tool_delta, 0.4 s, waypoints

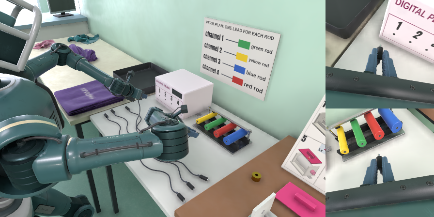R 125 603 774, 76 59 28, 35 0 -93, 12. L -105 605 1101, 50 59 64, 78 0 -62, 12. Base. Camera 1481, 0 53 85, 100 1 0

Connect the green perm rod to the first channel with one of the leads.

R496472517524501483488 L498515520476501517488 B500500500
